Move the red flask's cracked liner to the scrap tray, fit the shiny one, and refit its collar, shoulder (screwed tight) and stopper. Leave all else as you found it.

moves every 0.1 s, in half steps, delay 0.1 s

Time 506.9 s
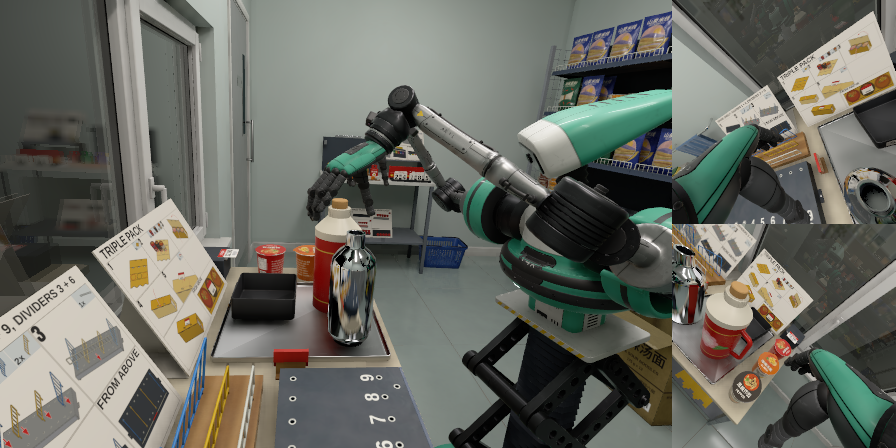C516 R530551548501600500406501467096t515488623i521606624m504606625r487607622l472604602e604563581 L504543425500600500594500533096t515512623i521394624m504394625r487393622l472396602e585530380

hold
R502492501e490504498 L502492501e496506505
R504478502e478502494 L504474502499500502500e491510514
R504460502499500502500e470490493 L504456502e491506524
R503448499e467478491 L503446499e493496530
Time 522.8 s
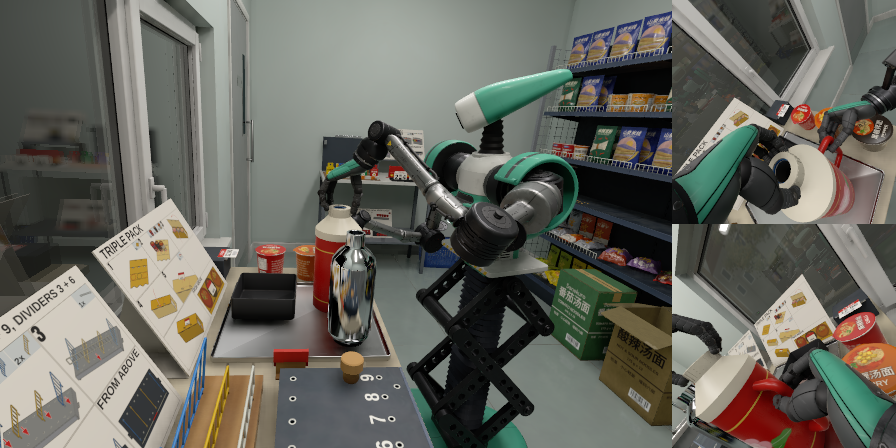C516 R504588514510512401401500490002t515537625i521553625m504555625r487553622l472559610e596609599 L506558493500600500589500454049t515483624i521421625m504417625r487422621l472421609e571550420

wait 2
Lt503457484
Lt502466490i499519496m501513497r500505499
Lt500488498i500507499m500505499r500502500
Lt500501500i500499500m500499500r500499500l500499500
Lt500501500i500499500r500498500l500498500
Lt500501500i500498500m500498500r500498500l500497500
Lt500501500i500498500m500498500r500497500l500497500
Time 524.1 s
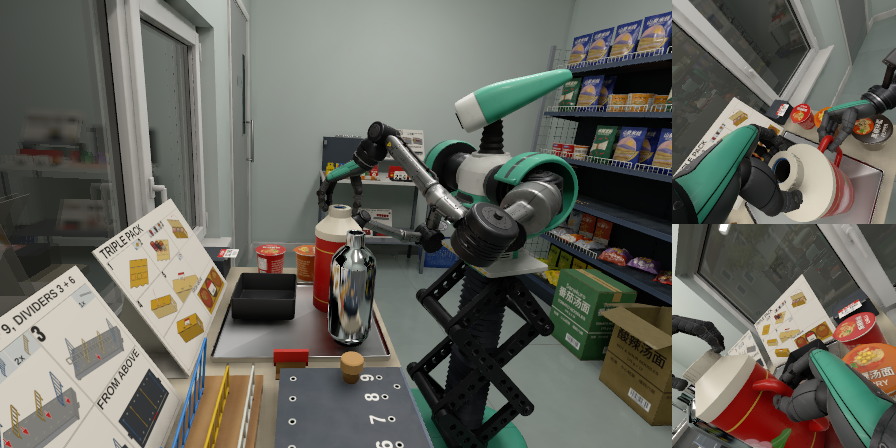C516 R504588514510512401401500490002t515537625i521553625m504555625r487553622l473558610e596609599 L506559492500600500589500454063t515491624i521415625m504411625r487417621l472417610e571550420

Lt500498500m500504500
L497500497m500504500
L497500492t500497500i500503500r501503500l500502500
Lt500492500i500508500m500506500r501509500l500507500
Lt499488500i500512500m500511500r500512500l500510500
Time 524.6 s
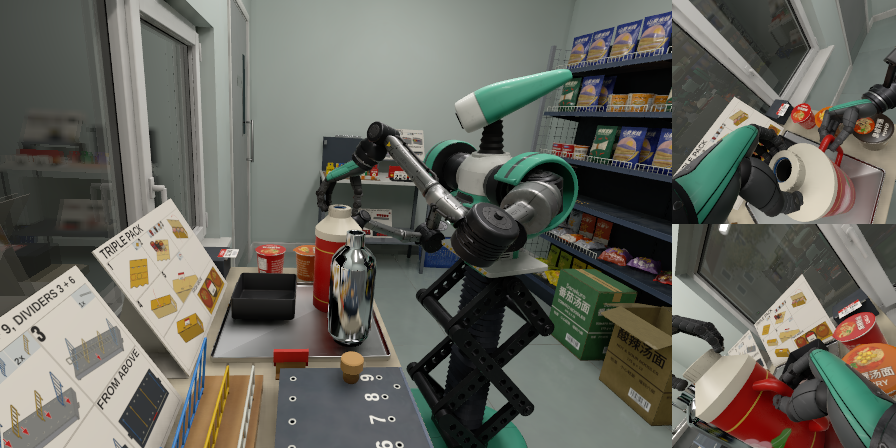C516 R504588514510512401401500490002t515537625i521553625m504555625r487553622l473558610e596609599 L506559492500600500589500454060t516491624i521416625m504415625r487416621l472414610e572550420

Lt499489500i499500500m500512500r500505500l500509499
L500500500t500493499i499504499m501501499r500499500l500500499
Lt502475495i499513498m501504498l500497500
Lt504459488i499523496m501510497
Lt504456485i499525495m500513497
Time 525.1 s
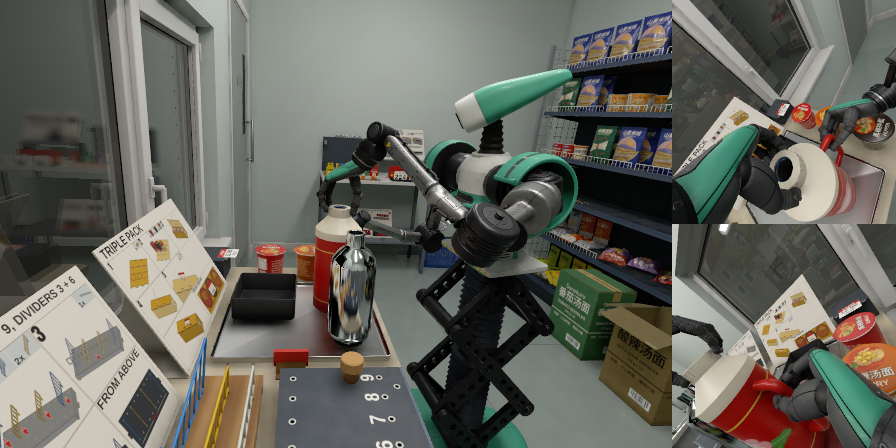C516 R504588513510512401401500490002t515537625i521553625m504555625r487553622l473558610e596609599 L506559491500600500589500454052t515485624i521418625m504418625r488423621l472421609e572550420

Lt504456485i499527495m500515497r500501500l500501500
Li499528494r500503500l500503500
Lm501516496
Lt505457484m501516497
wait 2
Lr500506499
L500502500500496500500
L499504502500482500500
L499504502500466500500t505456484r500502500
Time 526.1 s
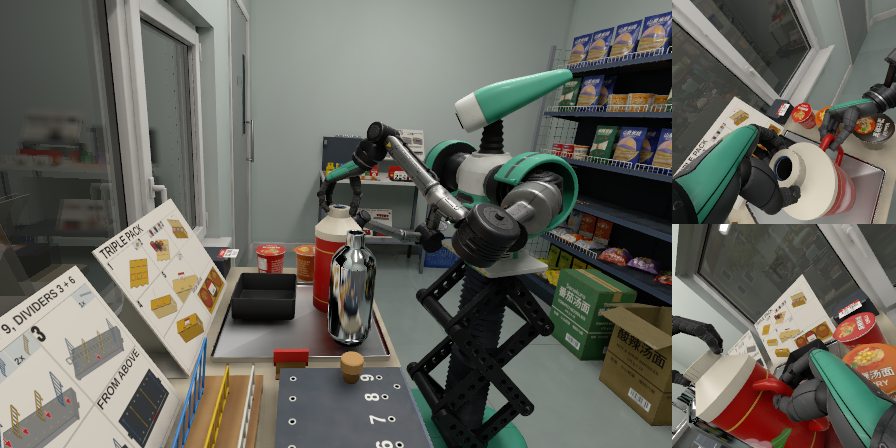C516 R504588513510512401401500490002t515537625i521553625m504555625r487553622l473559610e596609599 L506559491500600500589500455050t515484624i522419625m503418625r487427621l472424609e572550419

Rt500502499 L497504501500454500500
L496504498500446500500t510455484r501505499
L496504498500440500500t515455484i496525494r501507498
L496502498498432499500
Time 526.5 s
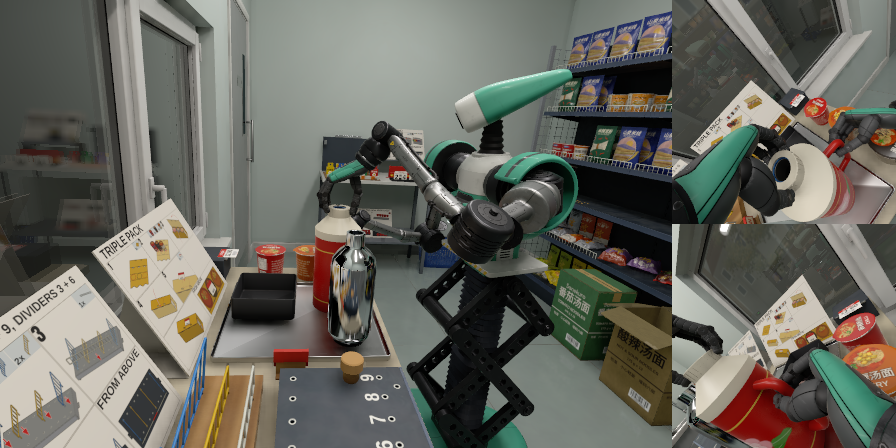C516 R504588514510512401401499490001t515539624i521554625m504555625r487555622l472560610e596609599 L506559492500600500598500482050t505484623i525421625m505417625r487424622l472424609e569549422

L496502498499420497500t521455484m499517496e466460535
L496502498501418498500t522454484r501507499e470436532
L497502497500444500500
Rt500499500i500502500m500501500r500503500l500499499 Lt510454483i497528494m501514497r500498501e490482513
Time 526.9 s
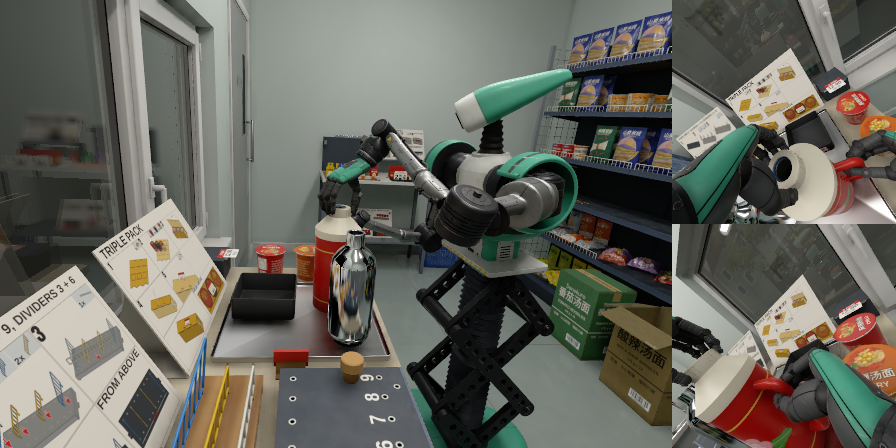C516 R504588513510512401401499490000t515539624i521553625m504555625r487554622l472560610e596609599 L505559492500600501594500533050t516484624i523419625m503419625r487428621l472424609e564541428

Rt500500501i500499500m500499500r500499500l500498499 L499504502498494499500t503456484r500494501
Ri500502500m500501500r500503500l500499500 Lt500457484i498530494
L499504502498492499500t499457484r500501500e498490504
Ri500499500m500499500r500499500 L499504502501460498500m503513497r500506499e491454520
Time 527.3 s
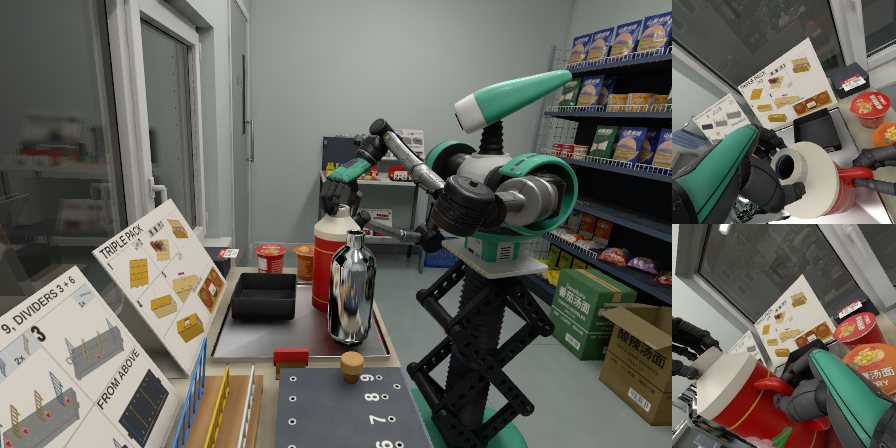C516 R504588513510512401401500490001t515538625i521554625m504555625r487554622l472559609e596610599 L505559492500600500591500542049t523483624i521417625m502420625r488425622l472424609e562538429

Rt500501499r501500500l500498499 L498504504501422498500e479424545
L497506503498404499500t500457484m503514496r500500499e477400564
Rt500500499i500501500m500501500r500502500l501499499 L496504500498400499500r500497500e486392577
Rt500501500i500499500m500499500r499500500 L495504497499398497500r500499500e495396586
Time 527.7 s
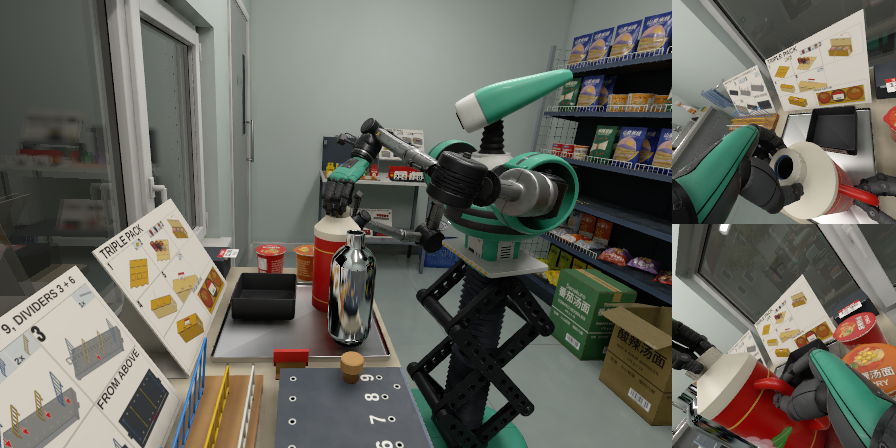C516 R504588513510512401401500490000t515539624i521553625m504555626r488555622l472560609e596610599 L504559492500600500562500578050t520483624i521417625m502419625r487428621l472424609e559524437

L495504496499398497500i499530494m503515497r501505499e500414590
Rl500499500 L498506495498398499500e502438591
Rl499500500 L499506493498398499500t501467491i499523497m502512498r500504500e501458589
L500506491499398497500t500488498i499508499m500504499r499500500e503472583
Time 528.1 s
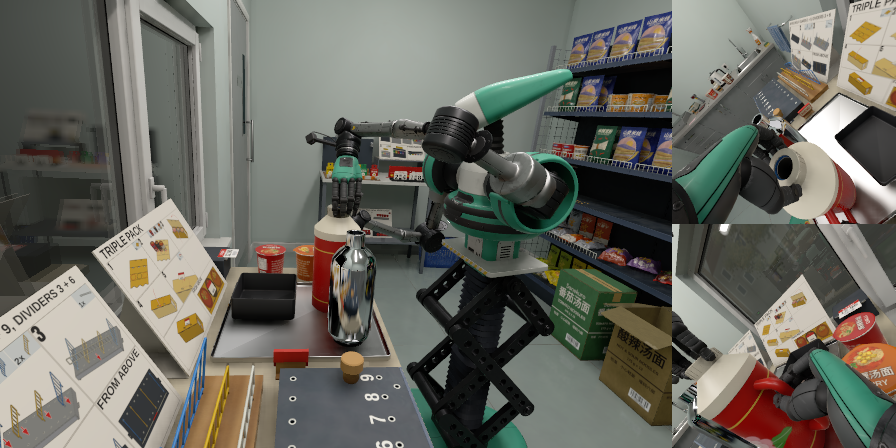C516 R504588514510512401401500490000t515539624i521553626m504554626r487555622l473560609e596609600 L504558492500600500493500600050t518483624i521418625m502418625r488427621l472424609e559505455

Rl500499500 L500506491501404498500t500499500i499499500m499499500r500498500l500499500e501482578
Rl501499500 L501506494500438500500t501500500i499497500m499498500r500497500l500498500e502492549
Lt501499500i499496500m500497500r500496500l500497500
Lt502499500i500497500m500497500r500496500l500497500
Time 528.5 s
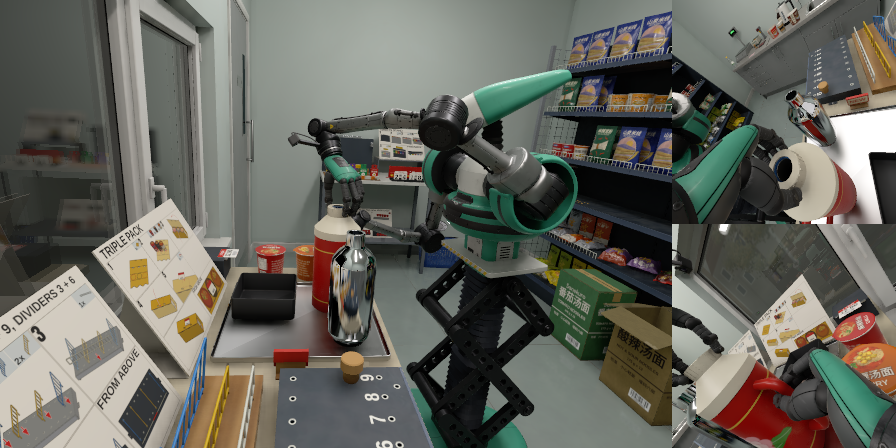C516 R504588514510512401401500490000t515539625i521553626m504554626r487555622l472560609e596610600 L503559491500600500436500577055t516487624i521417625m502418625r487426621l472423609e560501470

L501500498t501503499i500495500m500494500r500492500l500493500
Lt500510499i500492500m501492500r500489500l501492500
Lt499509500i500495500m502495500
L500500500500502500500t498504500i500499500m502499500l501497500
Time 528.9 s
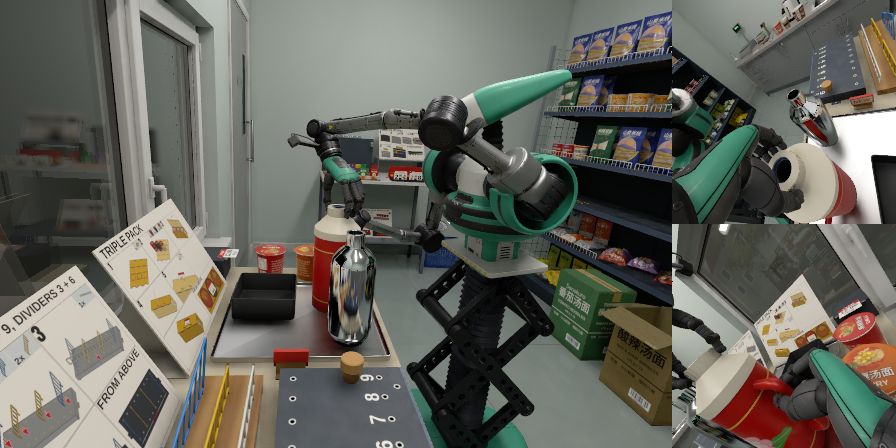C516 R504588514510512401401500490000t515539625i521553626m504554626r487555622l473560609e596610600 L504559490500600500435500576065t517491624i521410625m502411625r487417621l472415610e560501471

L499500502500536500500t498501500i500499500m501499500r500496500l500495499e503496479
L499498502500582500500t499500500i500501500m501500500
L499496502500606500500
L500496504500612500500i500502500r500499500
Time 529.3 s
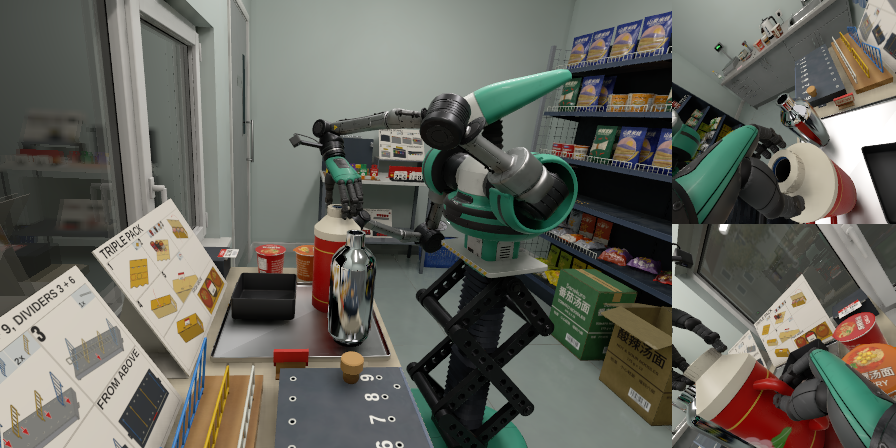C516 R504588514510512401401500490000t515538625i521553626m504554626r487555622l473560609e596609600 L503559490500600500459500591073t515497624i521408625m504409625r487411621l473409609e561499467

L502496505502612501500
L503496503502612501500
L503498503500610500500
L503498503500610500500
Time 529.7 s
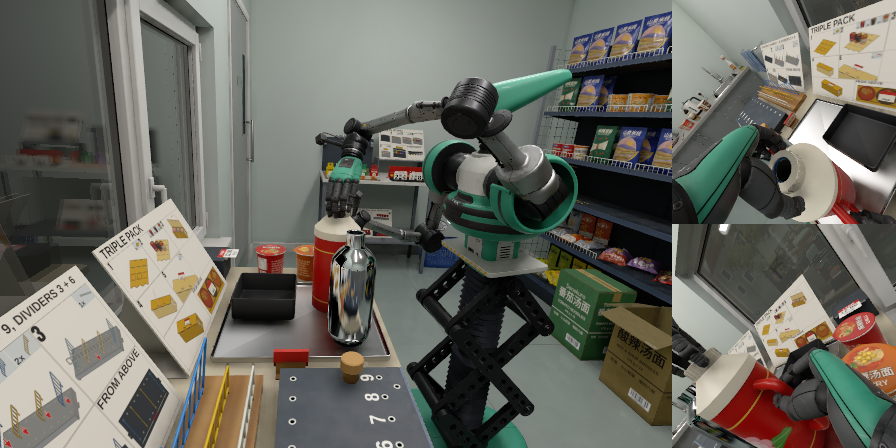C516 R504588514510512401401500490000t515538625i521553626m504554626r487555622l473560609e596609600 L503559491500600500540500592072t515497624i521410625m504409625r487410621l473408608e569493452

L504500502502612501500e546518400
L506500501502612501500
L506500501503610499500e544544406
L505500498503610499500
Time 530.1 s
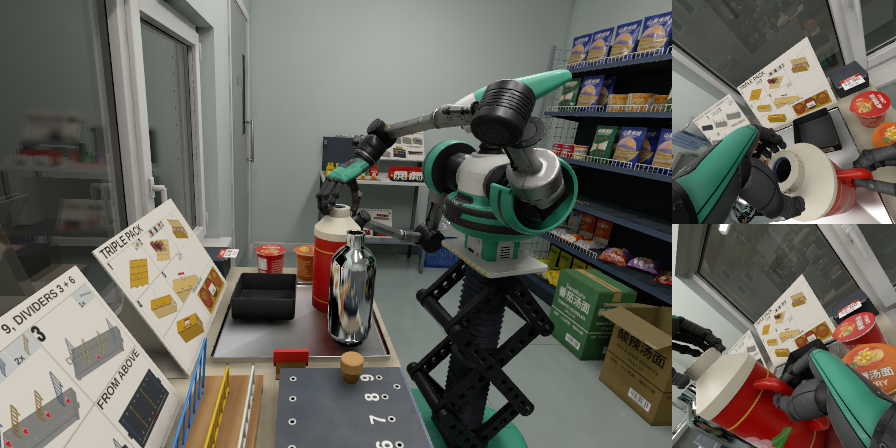C516 R504588514510512401401500490000t515538625i521553626m504554626r487555622l473560609e596610600 L504558492500600499595500532072t515497624i521410625m504409625r487410621l473408608e578496432

L502500496502606501500
L502500496502600501500e515560449
L502500496503598499500e494572466
L500498496501600498500e472590480
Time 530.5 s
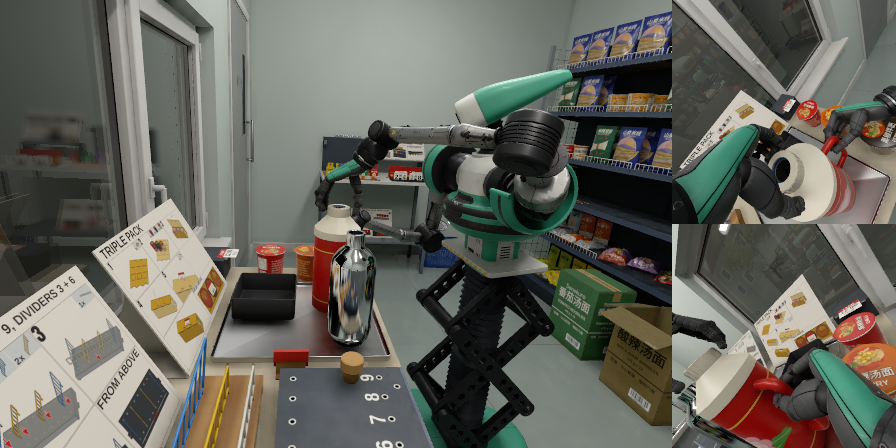C516 R504588514510512401401500490000t515538625i521553626m504554626r487555622l473560609e596609600 L505559492500600499593500464072t515497624i521410625m504409625r487410621l473408608e583508418

L499502493502602496500
L499502493502606496500
L500500496502612496500
L501502498502614496500
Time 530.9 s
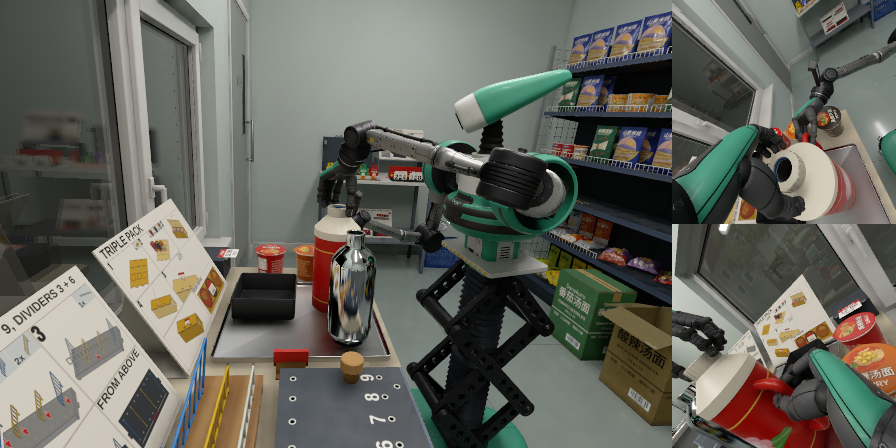C516 R504588513510512401401500490000t515538625i521553626m504554626r487555622l473560609e596609600 L505558491499600498535499406072t515497624i521410625m504409625r487410621l473408608e576524417

L499502497502612496500t500494500i500505500m500505500r500505500l500504501e429516577
L499502497502612496500t500488500i500510500m500510500r500511500l500510501
L498500499500596496500t500487500i500512500m500512500r500513500l500512500
L501500503500554496500t500488500i500512500m500512500r500512500l500511500
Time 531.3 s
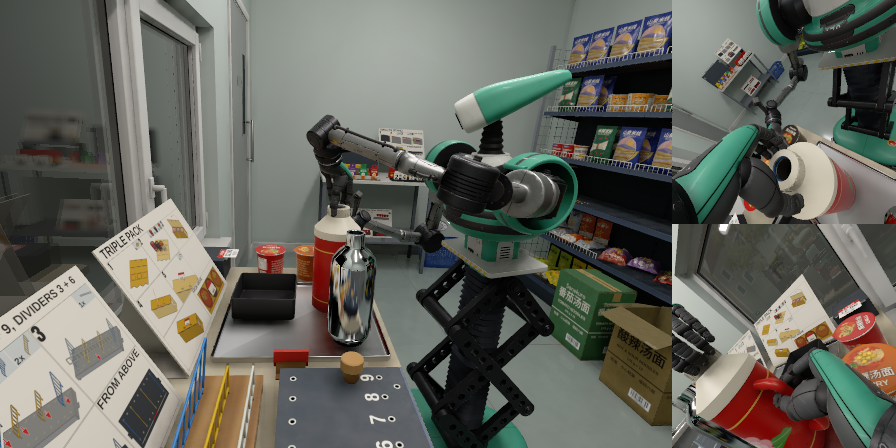C516 R504588513510512401401500490000t515538625i521553626m504554626r487555622l473560609e596610600 L505558490498600500454499411062t515492624i521415625m504414625r487415621l473414610e562528432

Lt500498500i500502500m500501500r500503500l500502500e491490520
Lt500479497i500509499m500503499
Lt501462490i500517497m500507498
Lt503456485i499523495m500512497
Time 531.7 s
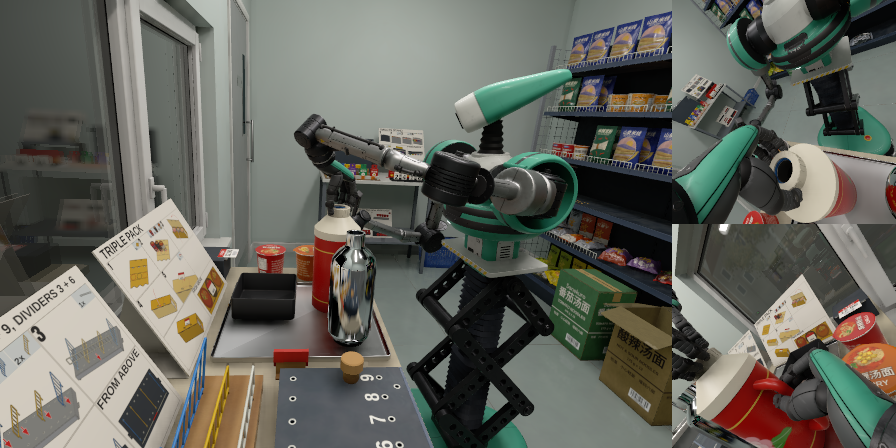C516 R504588513510512401401500490000t515538625i521553626m504554626r487555622l473560609e596609600 L505558490500600500434500424053t516487624i521420626m504418626r487424621l473421609e558527438

L502500501498484499500t503458486
Ri500499500 L504500502500442500500t503457485i499527494m501517496r500503500l500503500
L504502502500404500500
L504502502500388500500i499528494e571494409
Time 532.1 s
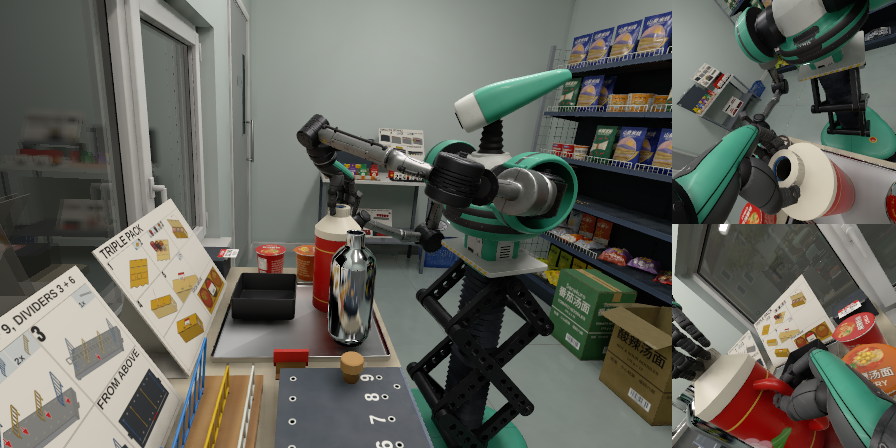C516 R504588514510512401401500490000t515539625i521553626m504554626r487555622l473560609e596609600 L505558490500600500449500414050t515483624i521419625m504417625r487423621l473421609e561528434

L503502503500386500500r501505499
L500502504502386501500
L499502506502388501500e562462456
L500502504500394500500
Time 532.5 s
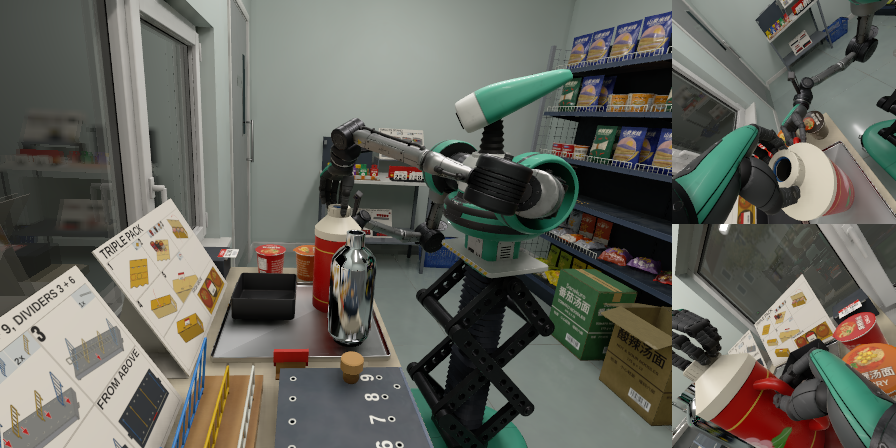C516 R504588514510512401401500490000t515539625i521554626m504554626r487555622l473560609e596609600 L505558491500600499529499404050t515484624i521419625m504418625r487425621l473423609e575525417

L498502504500396500500
L496502505499396502500
Ri500498499 L496504505499396502500
L497504503500394500500e482442544
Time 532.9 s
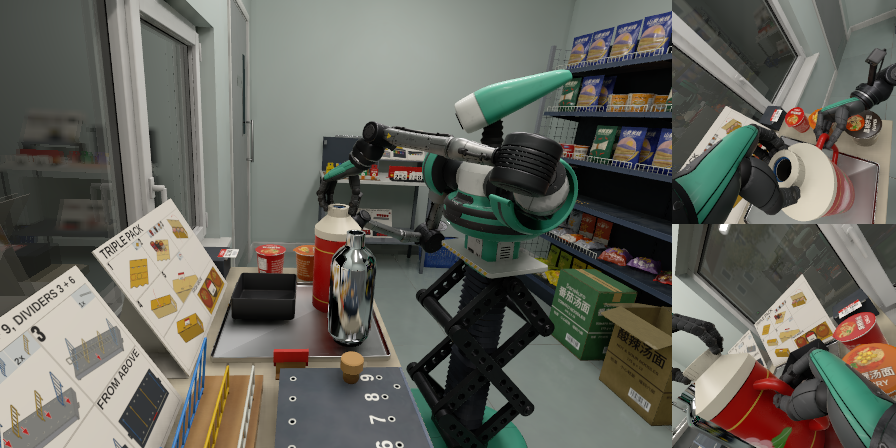C516 R504588513510512401401500490000t515539625i521553626m504554626r487555622l473560609e596610600 L505558491501600500583500444050t515484624i521420625m504418625r487425621l473423609e582515415

L495504502498390499500
L494504499496386498500t505456484e455444583
L494504499498386499500
L495504497498386499500e450468598
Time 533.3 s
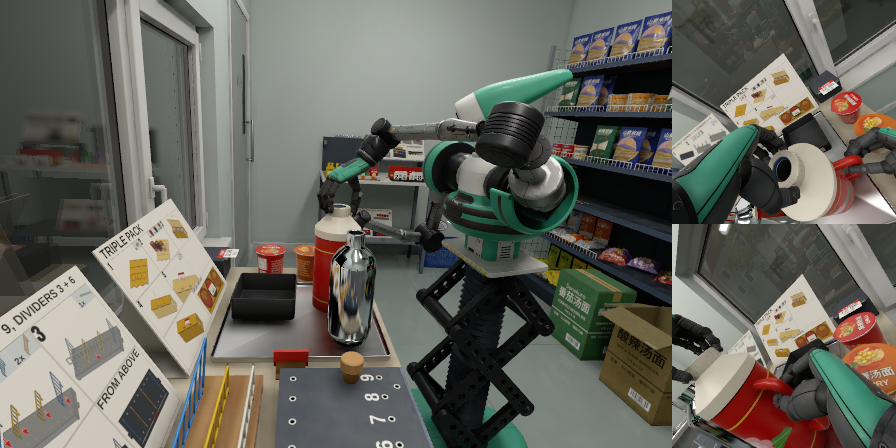C516 R504588513510512401401500490000t515539625i521553625m504554626r487555622l473560609e596609600 L504558492500600501596499529050t514484624i521420625m504418625r487425621l473424609e576503427

L495504496496386498500
L495504496497386497500
L495504496497386497500e454512589
L498506495497386497500e467506590
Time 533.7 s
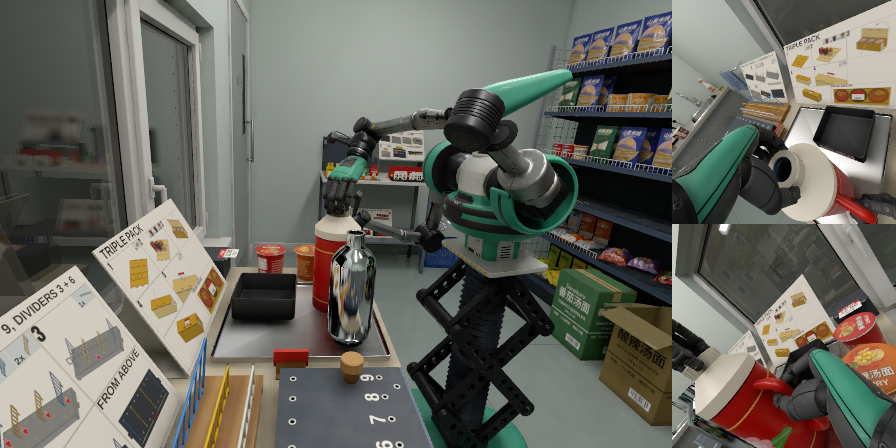C516 R504588514510512401401500490000t515539625i521553625m504554626r487555622l473560609e596609600 L504558492499600501543499590050t515484624i521420625m504418625r487426621l473424609e566499447

L500506496499386497500t504464490i499522496m501513498r500503500e474508585
L501506494499386497500t501485498i500508499m500505499r500501500e477514578
L501506494499392497500t500501500i500499500m500499500r500499500e485508579
L501506498499428497500r500498500l500498500e495502557
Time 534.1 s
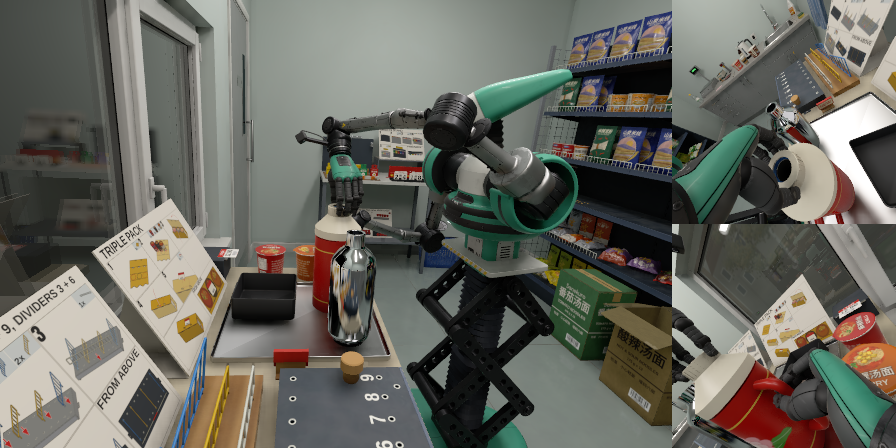C516 R504588514510512401401500490000t515539625i521553625m504554626r487555622l473560609e596609600 L503558491499600500462499592051t514485624i521420625m504418625r487426621l473424609e560501464

Lt501500500i500497500m500498500r500498500l500497500
Lt501501500i500497500m500498500r500497500l500497500
Lt501504500i500495500m500495500r500494500l500494500
Lt502511499i500492500m500491500r500489500l501493500
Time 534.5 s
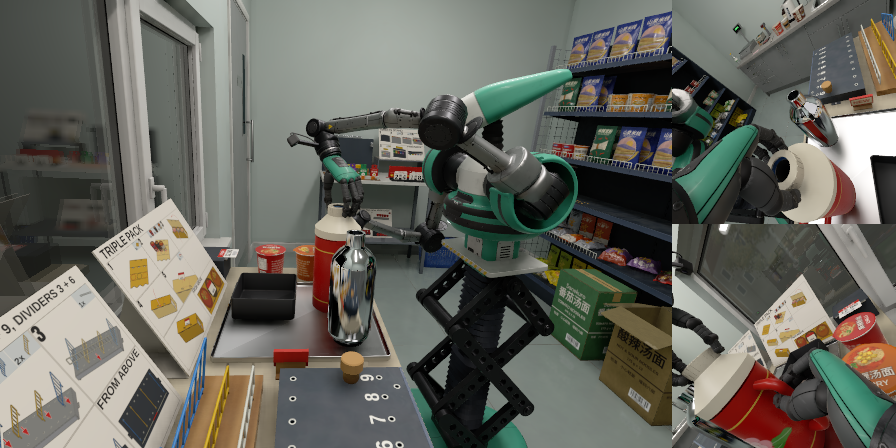C516 R504588513510512401401500490000t515539625i521553625m504554626r487555622l473560609e596609600 L503558490500600500435500576056t514488624i521418625m504416625r487424621l473421610e560501471

L500498500t501508500i500495500m500494500
Lt501503500i500499500m500499500
L500498500i500502500m500503500l500498500
Lt500498500m500504500
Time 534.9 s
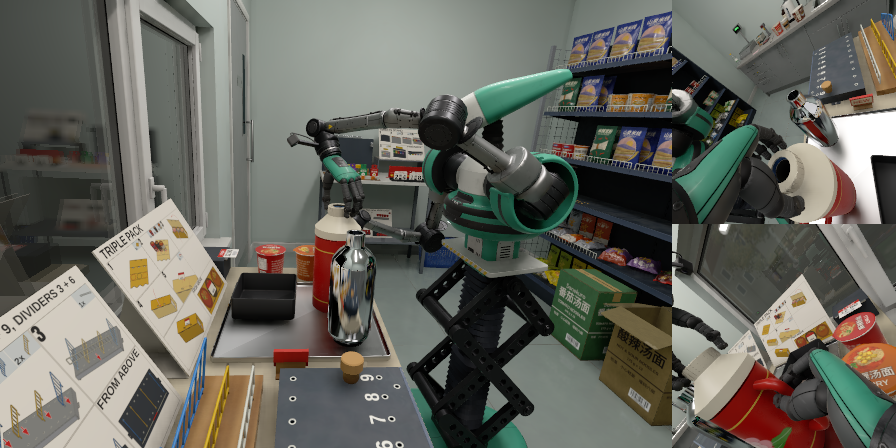C516 R504588513510512401401500490000t515539625i521553625m504554626r487555622l473560609e596609600 L503558490500600500435500576072t515496624i521411625m504408625r487413621l473414609e560501471

Lt500498500l499497500
hold
hold
L501498503500544500500t500502500i500497500m500497500r500497500l500497499e505494474
L500496504500592500500
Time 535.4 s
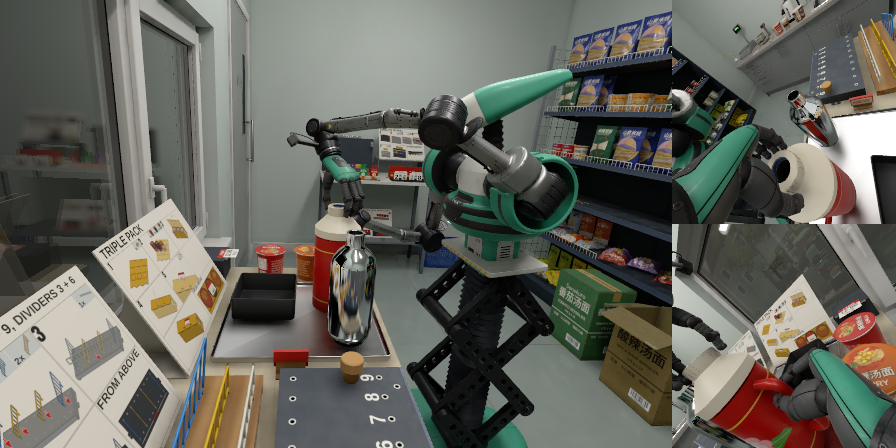C516 R504588513510512401401500490000t515539625i521553625m504554626r487555622l473560609e596609600 L503558490500600500437500578067t515494624i521412625m504412625r487412621l473412610e560501471

L500494504502612501500i500498500m500498500
L503494503502612501500
L503498503500612500500l500499500
L503498503500610500500
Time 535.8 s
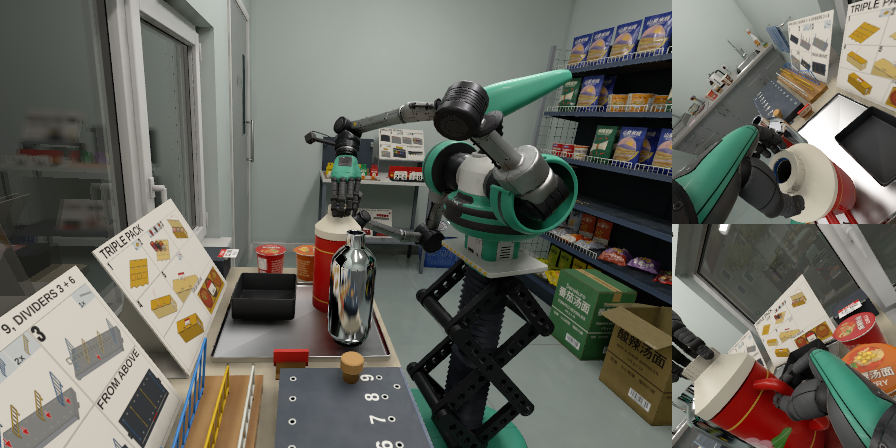C516 R504588514510512401401500490000t515538625i521553625m504554626r487555622l473560609e596609600 L503558491500600500514500599071t515496624i521410625m504410625r487410621l473408608e565494460

L503498503502610501500e545488413
L505500504502612501500
L505500503502612501500
L506500501502610501500e545534402
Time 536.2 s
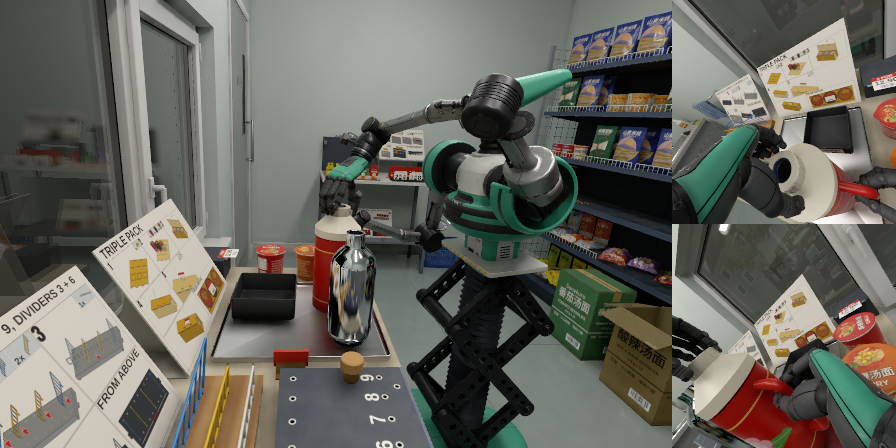C516 R504588514510512401401500490000t515538625i521553625m504554626r487555622l473560609e596609600 L504558492500600500576500565071t515496624i521410625m504410625r487410621l473408608e574492442

L505498498502610501500
L505500498503610499500
L502500496503606499500e521562435
L500500496502600501500
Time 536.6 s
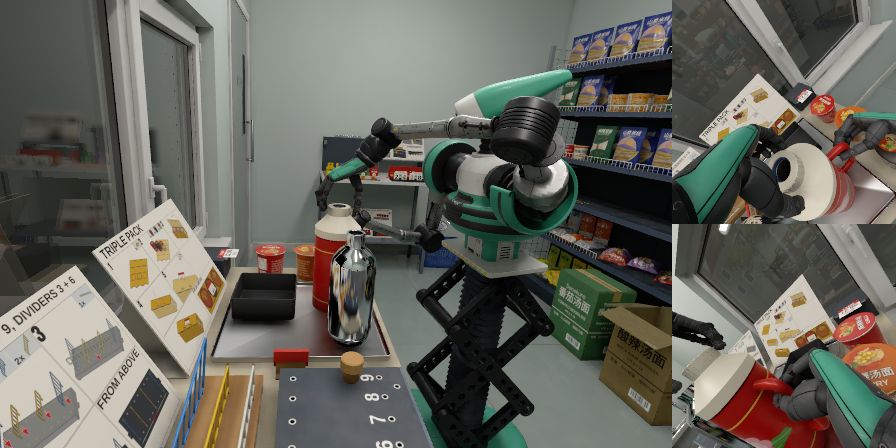C516 R504588513510512401401500490000t515538625i521553625m504554626r487555622l473560609e596609600 L505558492500600499598500478071t515496624i521410625m504410625r487410621l473408608e582502422

L499498497502598501500e485586466
L500500496501598498500e465606480
L500502491502602496500
L501502494502608496500
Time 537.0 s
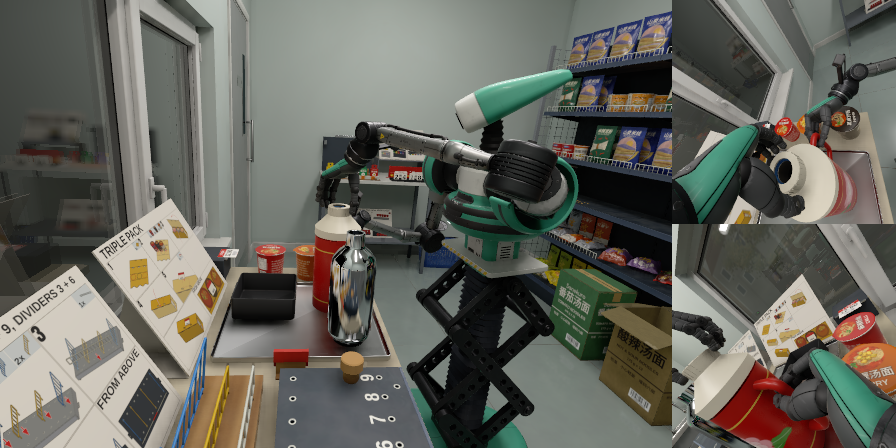C516 R504588513510512401401500490000t515538625i521553625m504554626r487555622l473560609e596609600 L505557491499600498557499418071t515496624i521410625m504410625r487410621l473408608e580519415

L500502496502612496500
L499502497502614496500
L498502499502614496500t500493500i500505500m500506500r500506500l500508501
L498502499500612496500t500488500i500511500m500511500r500512500l500514501e434500595
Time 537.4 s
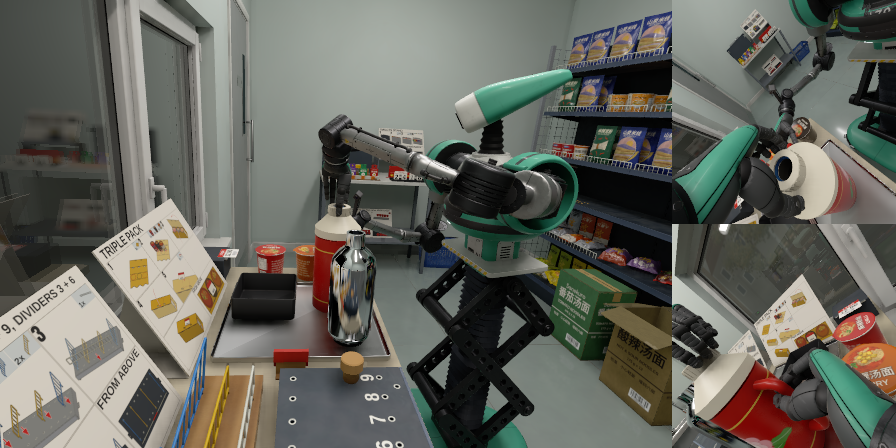C516 R504588513510512401401500490000t515538625i521552625m504554626r487555622l473560609e596609600 L505558490498600500479499402071t515496624i521410625m504410625r487410621l473408608e568528423

L500500500500588496500t500488500i500512500m500512500r500513500l500513500
L502498501499544497500t500489500i500512500m500504500r500512500l500510500
Lt500495500i500503500r500502500l500499500
Lt500476496i499511499m501505499l500497500
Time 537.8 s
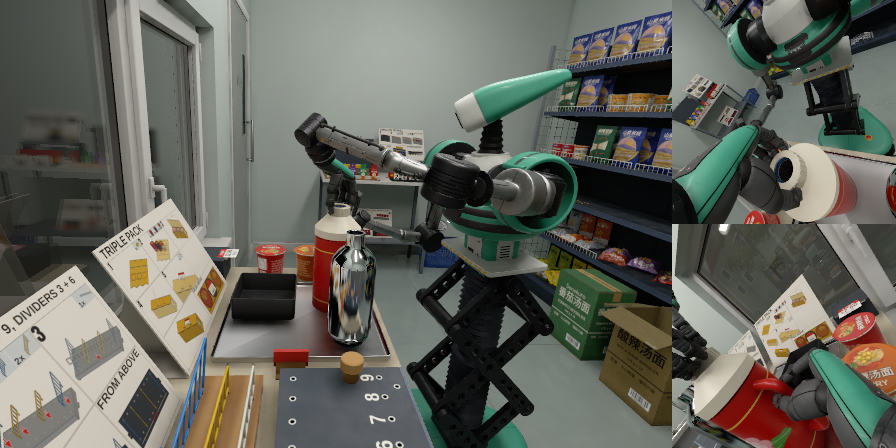C516 R504588514510512401401500490000t515538625i521552625m504554626r487555622l473560609e596609600 L505558490499600501434500425053t516487625i521419626m504418626r487425621l473424609e558528438

L501500498499500497500t502461488i499519496m501511497
L500500500t503457486i499524495m501513497
Lt503457485i500527494m501517496r500501500l500501500
Lr500504500l500503500
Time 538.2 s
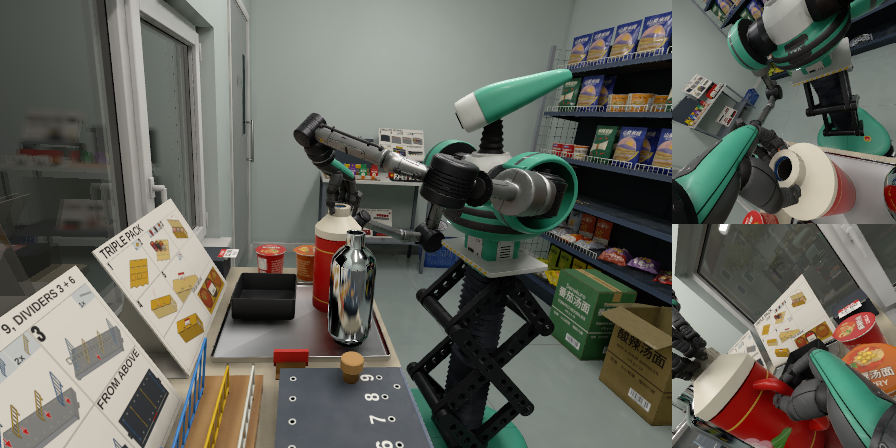C516 R504588514510512401401500490000t515538625i521552625m504554626r487555622l473560609e596609600 L505558490500600500434500424050t516483624i521418626m504417625r487422621l473421609e558528439

Li499528494
L502500501500494500500l500502500
L502500501500454500500t503457484r501506499
L504502502500412500500e551502418
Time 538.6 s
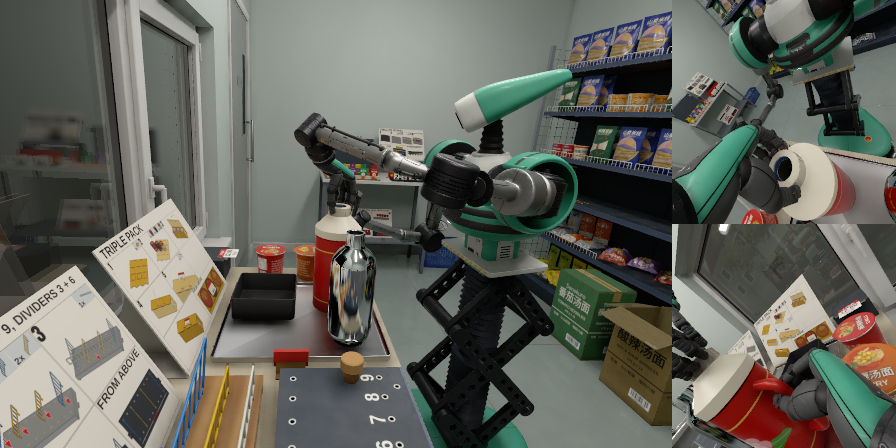C516 R504588514510512401401500490000t515538625i521552625m504554626r487555622l473560609e596609600 L505558490500600500436500423050t516483624i521419626m504418625r487425621l473423609e558528438

L504502502500392500500
L501502503500386500500
L500502504502386501500e569482431
L500502504502386501500
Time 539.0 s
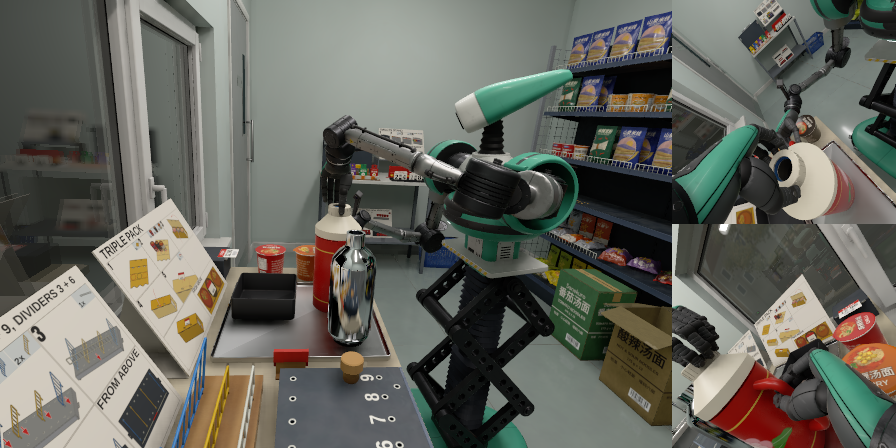C516 R504588514510512401401500490000t515539625i521553625m504554626r487555622l473560609e596609600 L506558491501600499513499401050t515483624i521419626m504418625r487426621l472424609e569528422

L500502504502390501500
L497502505500396500500e538452485
L496502505500398500500
L496504505499396502500
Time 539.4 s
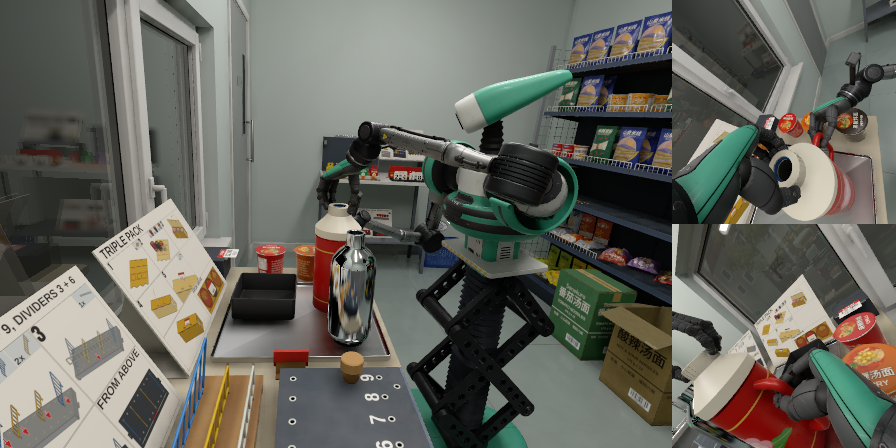C516 R504588513510512401401500490000t515539625i521553625m504554626r487555622l473560609e596610600 L506558491501600500573500432050t515484624i521419626m504418625r487426621l472424609e580520414

L497504503499394502500
L495504502498390499500e470442556
L493504501498388499500
L494504499498386499500
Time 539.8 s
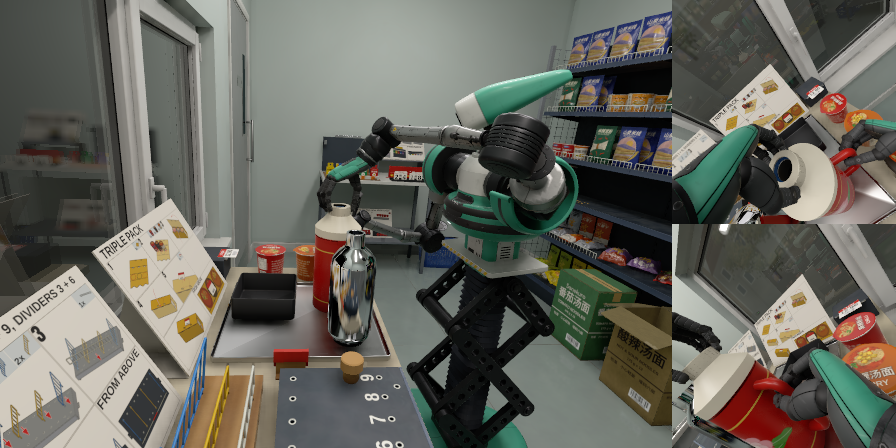C516 R504588513510512401401500490000t515539625i521553625m504554626r487555622l473560609e596609600 L505557492500600501599500513050t515484624i521420626m504418625r487426621l472424609e578509421

L493504497498386499500e448466593
L493504497498386499500e450474598
L495504497496386498500e457480602
L497504497497386497500e465488600
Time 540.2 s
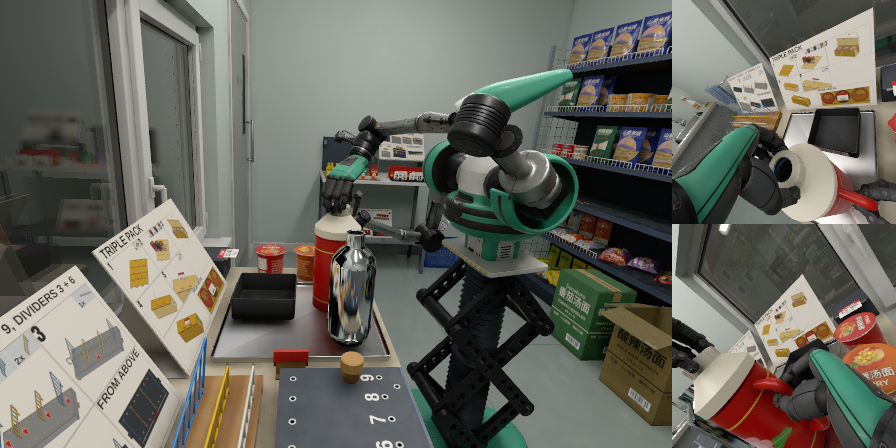C516 R504588513510512401401500490000t515539625i521553625m504554626r487555622l473560609e596609600 L504557492499600501557500582050t514484624i521420626m504418625r487426621l472424609e568501439

L498506495499386497500e469496596
L498506495499386497500t506457486i499524495m500515497e474506585
L498506495499386497500t502478496i499512499m500507499r500502500e476512581
L501508494499388497500t500501500i499500500m501500500r500499500e486506582
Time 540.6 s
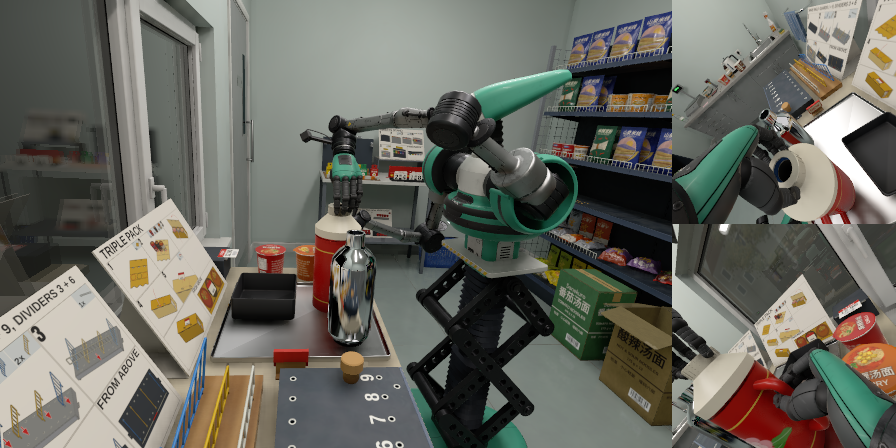C516 R504588514510512401401500490000t515539625i521553625m504554626r487555622l473560609e596609600 L503557491499600500477500597050t514484624i522420626m504418625r487426621l472424609e562500459

L500506496499416497500i500499500m500499500l500499500e498500567
L500504500501460498500t501500500i500498500m500498500r500498500l500498500
Lt501500500i500497500m500498500r500498500l500497500
Lt501502500i500496500m500497500r500497500l500496500
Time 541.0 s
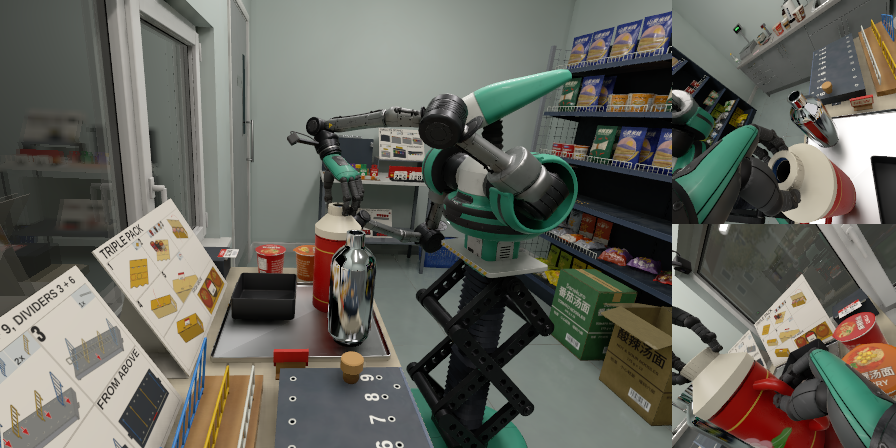C516 R504588514510512401401500490000t515539625i521553625m504554626r487555622l473560609e596609600 L503558490500600500434500575055t513488624i521418626m504416625r487424621l472422609e560500472

L500500500500500500500t502510500i500492500m500491500r500489500l500489500
Li500494500m500493500r500489500l501492500
Lt501503500i500499500m500499500r500494500l500494500
L502498501500530500500t500502500i500498500m500498500r500494500l500496499e503494484
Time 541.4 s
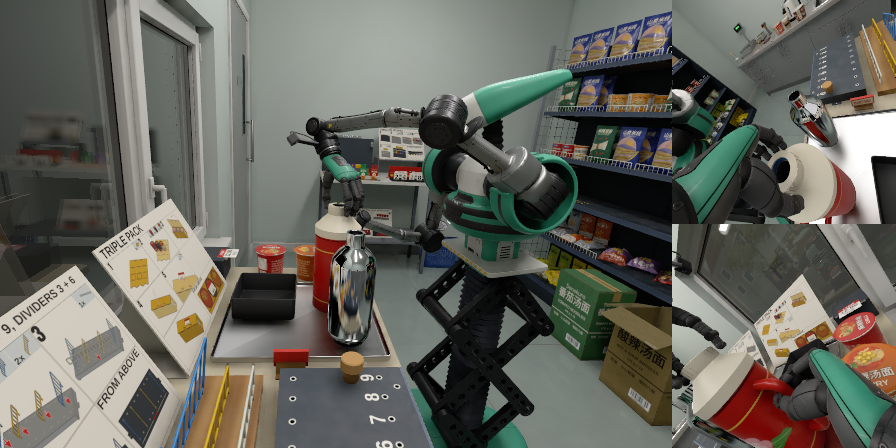C516 R504588514510512401401500490000t515539625i521553625m504554626r487555622l473560609e596609600 L503558490500600500434500575071t515496624i521411626m505409625r487414621l473412609e560500472

L501498503500574500500i500499500m499499500l500496499e511486457
L500496504502602501500t500501500m499500500
L500496504502612501500m500501500
L502496505500612500500e540462437
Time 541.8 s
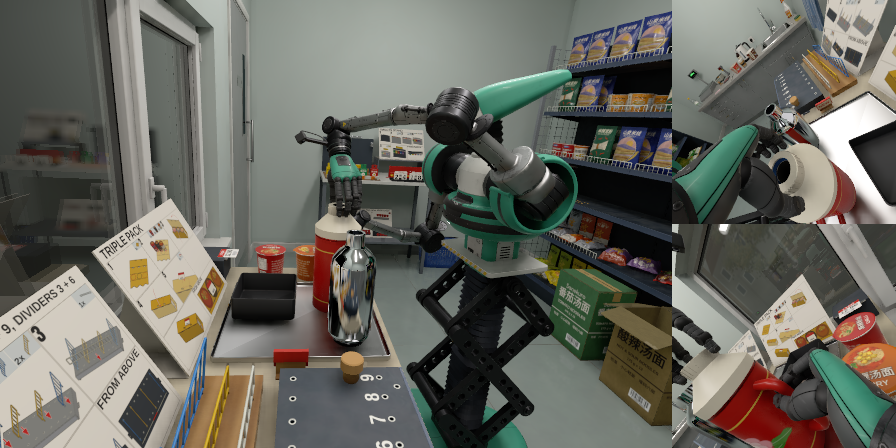C516 R504588513510512401401500490000t515539625i521553625m504554626r487555622l473560609e596609600 L503557491500600501484499599072t515497624i521410626m504409625r487409621l473408608e562497464

L504498506500612500500
L505498504500612500500e545482417
L504500502502610501500
L504500500502610501500e547512403
